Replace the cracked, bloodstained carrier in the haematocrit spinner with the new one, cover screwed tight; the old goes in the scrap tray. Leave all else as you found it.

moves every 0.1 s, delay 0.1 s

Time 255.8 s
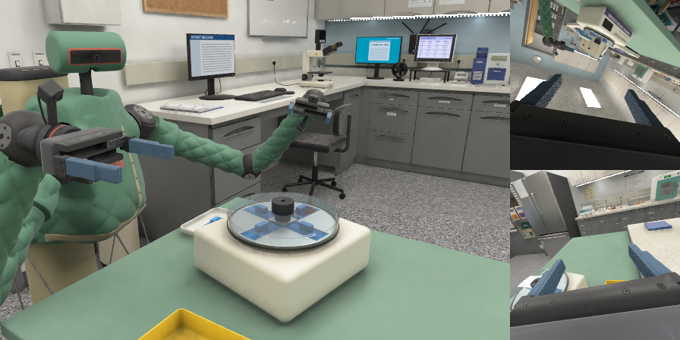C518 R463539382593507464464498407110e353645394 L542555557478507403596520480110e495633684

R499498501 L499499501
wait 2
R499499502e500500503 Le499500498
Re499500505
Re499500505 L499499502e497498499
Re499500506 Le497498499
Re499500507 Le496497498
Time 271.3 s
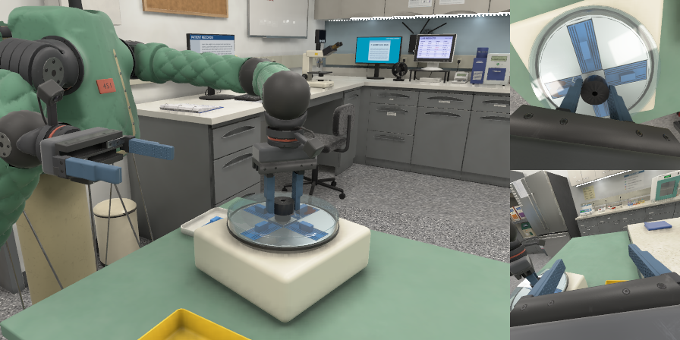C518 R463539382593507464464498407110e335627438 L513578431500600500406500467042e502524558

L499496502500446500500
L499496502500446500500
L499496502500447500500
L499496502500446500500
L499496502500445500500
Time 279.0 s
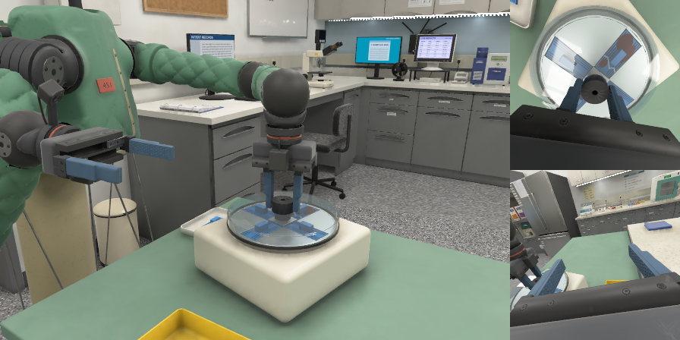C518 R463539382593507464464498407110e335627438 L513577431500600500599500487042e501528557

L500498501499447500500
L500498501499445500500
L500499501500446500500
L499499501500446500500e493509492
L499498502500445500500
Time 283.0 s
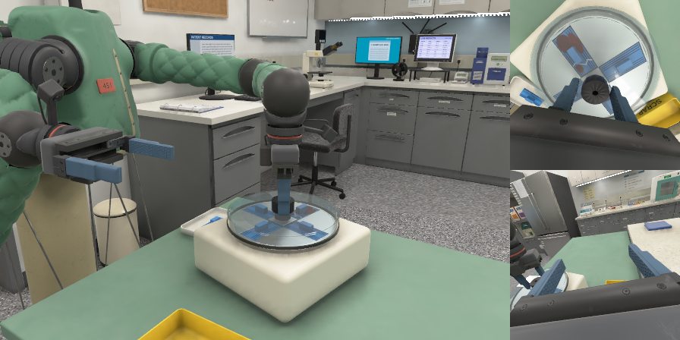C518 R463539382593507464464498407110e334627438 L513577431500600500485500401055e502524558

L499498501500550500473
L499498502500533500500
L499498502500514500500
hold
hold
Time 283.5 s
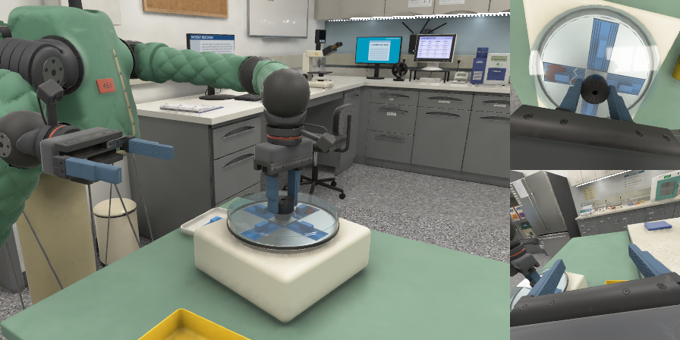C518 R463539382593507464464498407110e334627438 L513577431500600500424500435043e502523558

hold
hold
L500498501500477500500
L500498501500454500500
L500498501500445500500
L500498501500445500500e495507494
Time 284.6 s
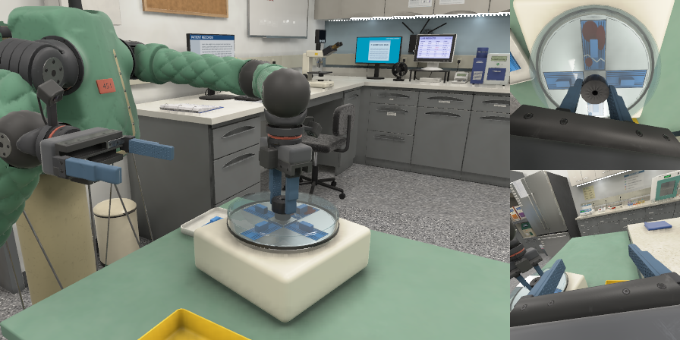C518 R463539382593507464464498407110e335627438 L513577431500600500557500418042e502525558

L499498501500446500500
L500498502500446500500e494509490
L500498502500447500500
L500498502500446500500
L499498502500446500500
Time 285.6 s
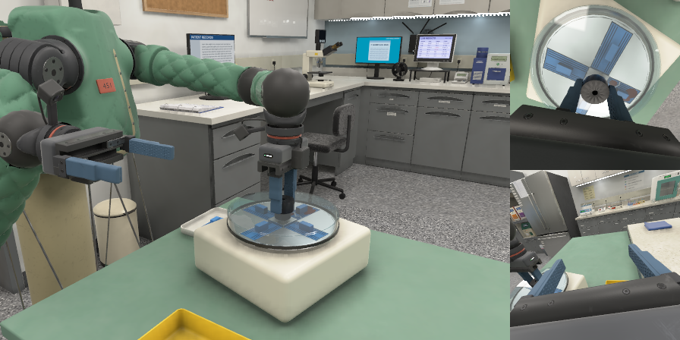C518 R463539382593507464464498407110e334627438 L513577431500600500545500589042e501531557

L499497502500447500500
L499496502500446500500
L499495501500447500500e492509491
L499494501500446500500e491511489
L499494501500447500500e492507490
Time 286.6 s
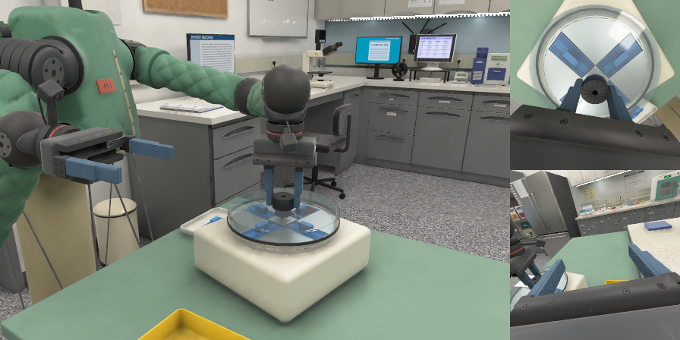C518 R463539382593507464464498407110e335627438 L513575431500600500403500522042e499539556

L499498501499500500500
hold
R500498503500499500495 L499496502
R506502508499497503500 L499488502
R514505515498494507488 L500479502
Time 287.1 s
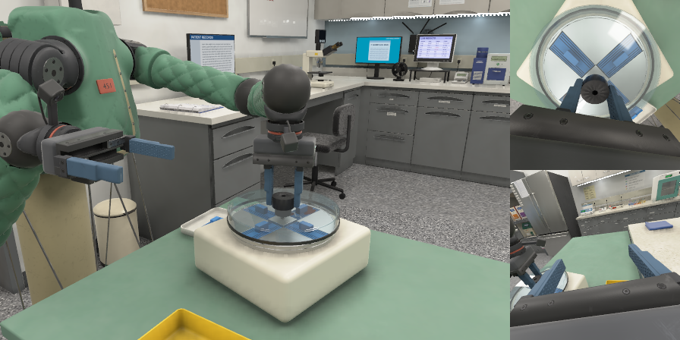C518 R464539382593507465465498406110e334627438 L513575431500600500403500522042e499539556

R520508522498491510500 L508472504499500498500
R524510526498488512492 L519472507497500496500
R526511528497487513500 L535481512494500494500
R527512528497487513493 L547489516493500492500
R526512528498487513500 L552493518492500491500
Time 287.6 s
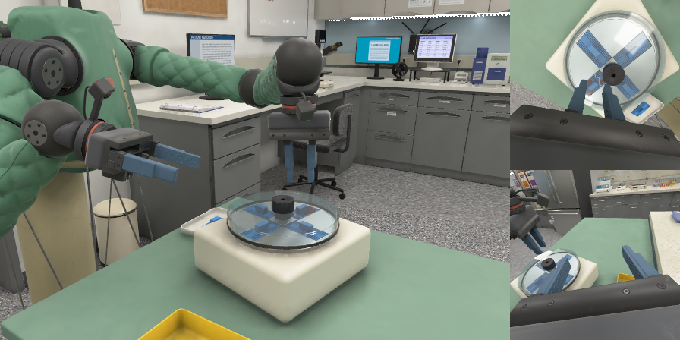C518 R477546394595526482485488402083e333617425 L525564434507600494403508522028e502532560

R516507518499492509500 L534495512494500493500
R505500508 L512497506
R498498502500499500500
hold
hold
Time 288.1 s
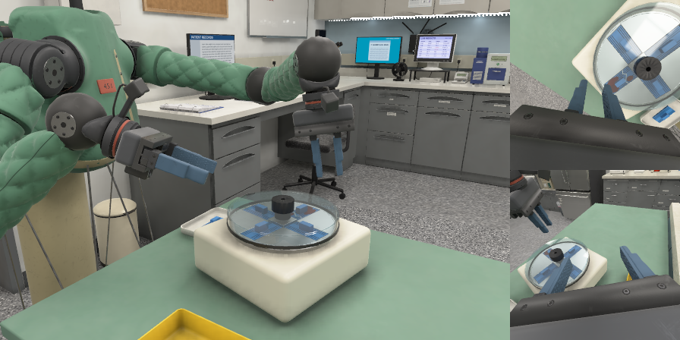C518 R482549400593535491496486401083e334609415 L536563437514598487404517521028e507531568

hold
L491499500501500502507
L480499496503500503524
L467499491505500505500
L458500489506500507524
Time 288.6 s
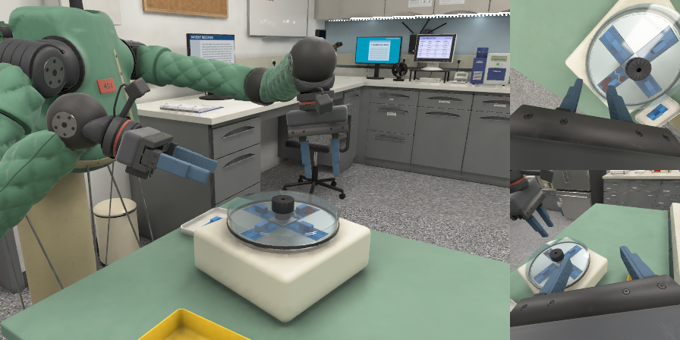C518 R483549400593535491496486401083e335609415 L531563436511599490403513522051e506531566

L455505489507500508500
L461512491506500507500
L477521495504500504500
L493527500
L499523502
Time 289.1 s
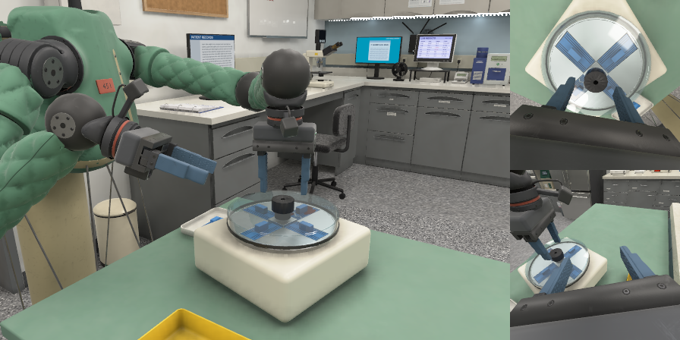C518 R482549400593535491496486401083e335609415 L514571431501600501402500522066e500535556

L499516502
R498498501 L498507501
hold
hold
L500498501500500500460
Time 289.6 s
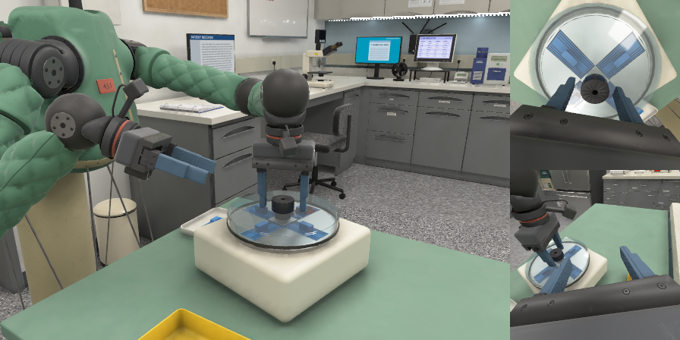C518 R482549400593535491496486401083e334609415 L513577431500600500403500522066e499539556

L500498501500500500460
L499498502499500500460
L499498502499500500460
L499498502500500500460
hold
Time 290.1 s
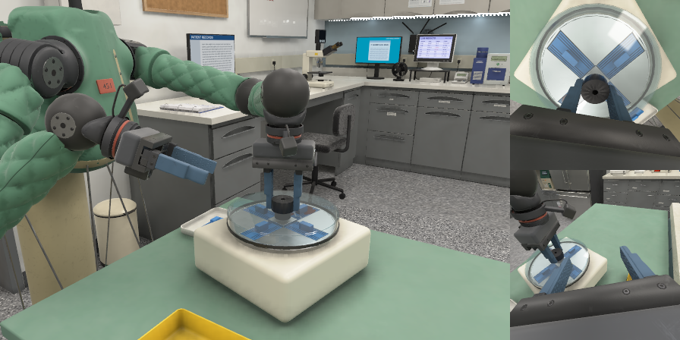C518 R482549400593535491496486401083e335609415 L513577431500600500403500523041e499539557

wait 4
L499496502
L499494502
L499492502
hold
L499491502
hold
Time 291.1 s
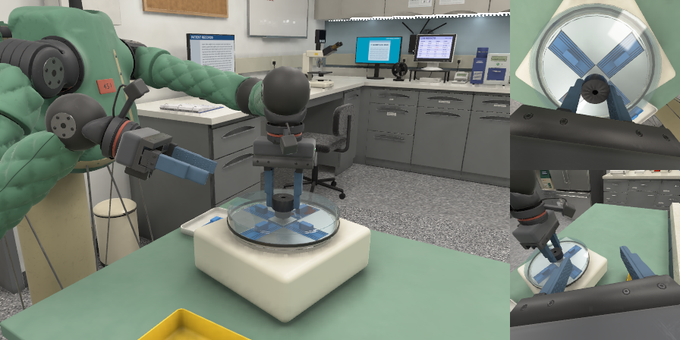C518 R482548400593535491496486401083e335609415 L513575431500600500403500522041e500538557

hold
hold
L500489501
R500499503500500500496 L501479501
R505501508499497503500 L508472504498500498500
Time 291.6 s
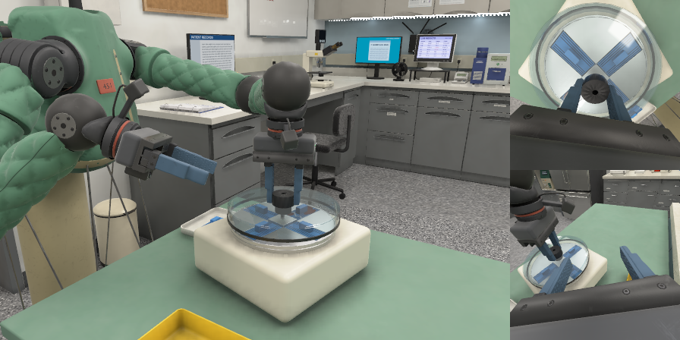C518 R483549400593535491496486401083e335609415 L514571431500600500403500522041e500535556

R512504515498494507489 L518472507497500497500
R519507521498491510500 L534479512494500494500
R523511525498489511493 L546489515492500492500
R525511527498487512500 L553494517492500491500e509501518
R524511527498487513493 L552494516492500490500
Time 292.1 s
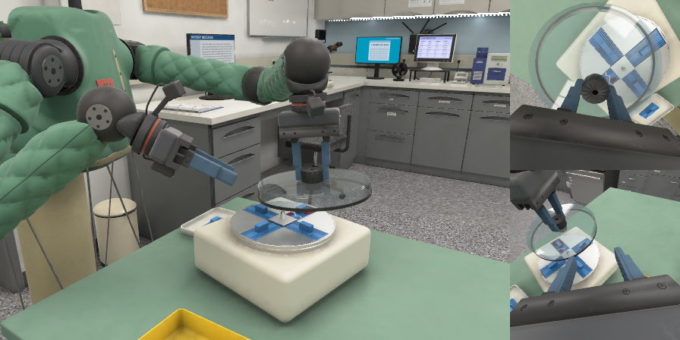C518 R492554409587549503513483402065e340599405 L531563436510599491403512522041e505531564

R522510526498488513500 L550494515492500490500
R522510526497488513493 L551493516491500490500
R522510526497488512500 L551492516491500490500
R522510526498488512493e543483489 L551492517492500490500
R522509525498488512500e549491496 L548493516492500491500
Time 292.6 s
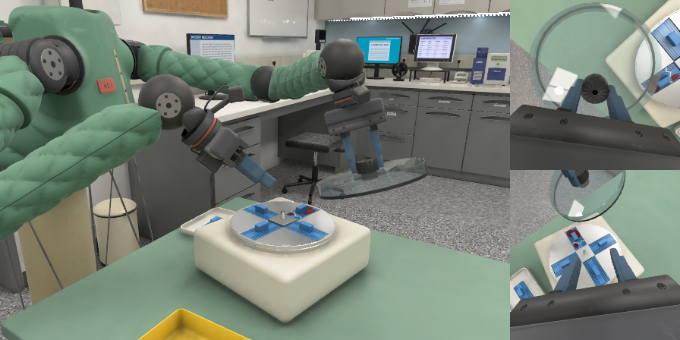C518 R506561422571569518538485409044e355580391 L559561443527593476407532519041e511531577

R522509526498487513493e552496500 L547493515492500491500
R522510526498487513500e556500506 L541494513493500492500
R522510525498488512494e555504510 L532494511494500493500
R520509524498489511500e554504513 L525494509495500494500
R518507522497490510497 L518495507496500496500
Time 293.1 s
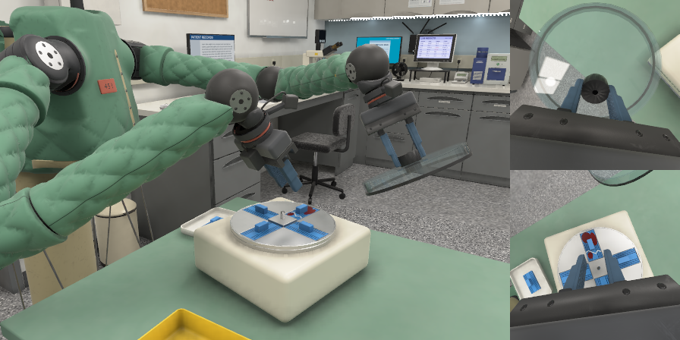C518 R518567435547583529560494421031e381577391 L582559449540585465413546514041e514531585

R514504517498492508500 L508496504
R509503512499494506500
R504501507
R501499504500499501500
R499498501 L498497501
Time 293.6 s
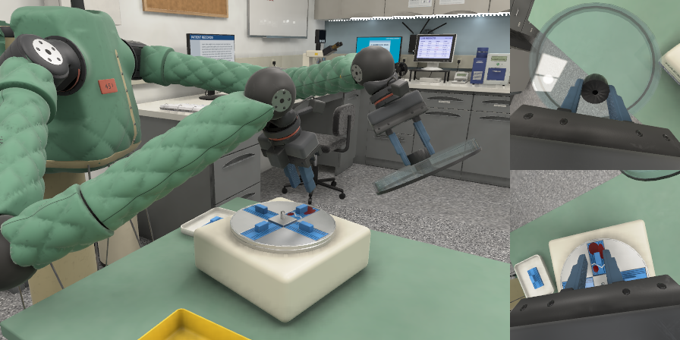C518 R525570442533589532569500428028e397577395 L586559450541583463414549513041e515532587

hold
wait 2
R499498502
R498497502 L498498501
hold
hold
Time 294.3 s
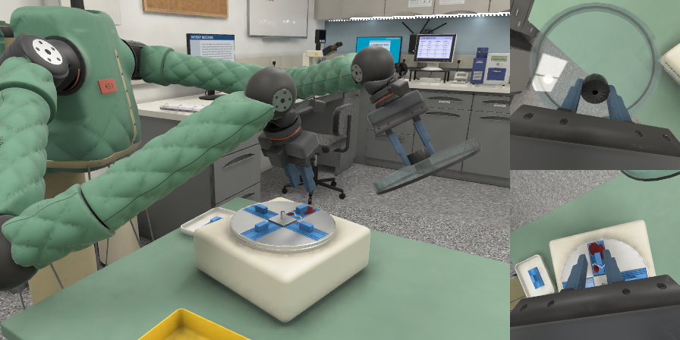C518 R525570442533589532569500428028e397577395 L586559450541583463414549513041e515532587

hold
R499506501
R500514500499500500500
R499520499 L499498501
R499521500
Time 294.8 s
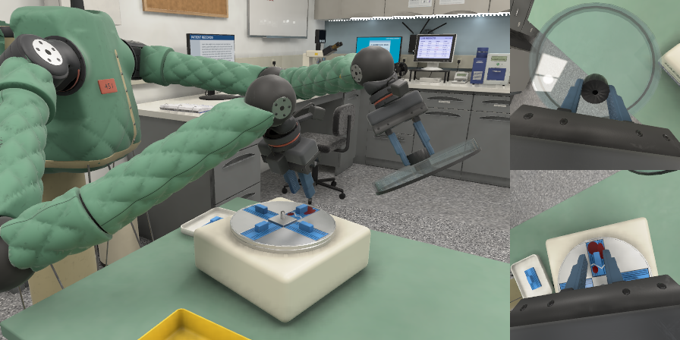C518 R524576441533589531569500428028e395579395 L586559450541583463414549513041e515532587

R499517500
R499512501
R499505501
hold
hold
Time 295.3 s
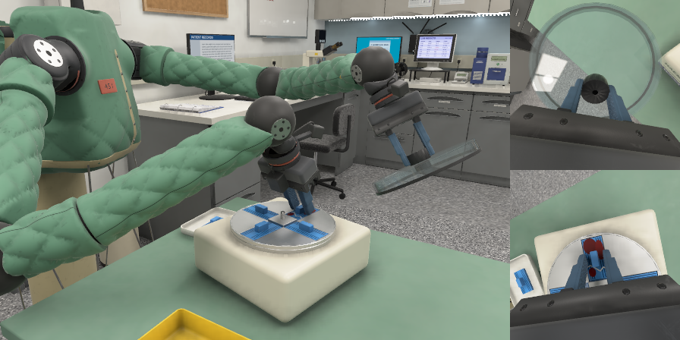C518 R524582441533589532569500428028e393581395 L586559450541583463414549513041e515532587

R499498501500500500472
hold
hold
hold
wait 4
R499488501e509502504
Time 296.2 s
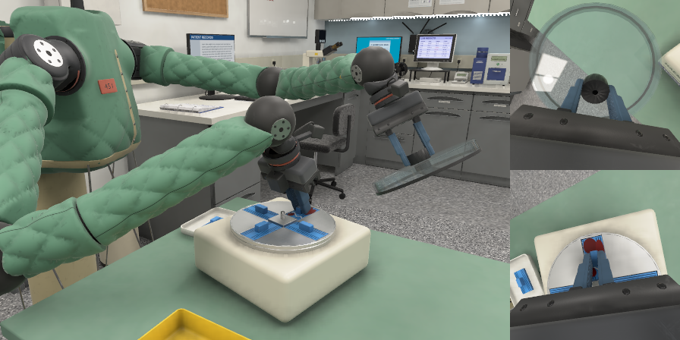C518 R524582441533589532569500428011e393581395 L586559450541583463414549513041e515532587

R498478499500502500500
R492472488500507500500
R484472476500512500500
R478478467500515500500
R476486462500517500500e471490488
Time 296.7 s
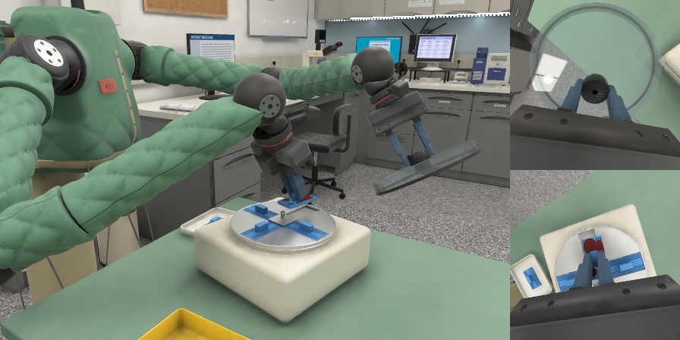C518 R520571434537589527559500420011e390576393 L586559450541583463414549513041e515532587

R477494461500518500500e469492490
R477498461499519500500e467490490
R476501461499518500500e466489491
R476503461500518500500
R475505461500518500500
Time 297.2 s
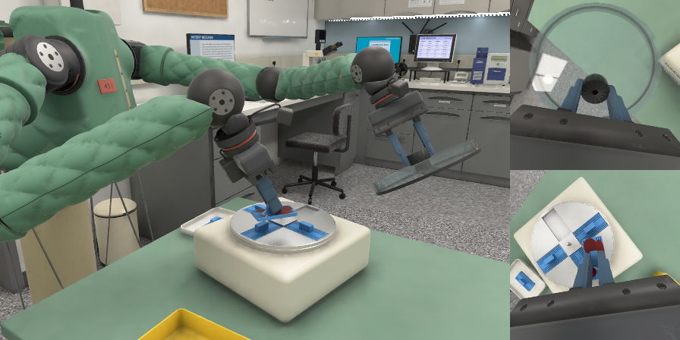C518 R507570412544589513529500404011e370569385 L586559450541583463414549513041e515532587

R475509461499518500500
R475513461499518500500e469494498
R476517462500519500500
R475520461500519500500
R474521460499518500500e476505504
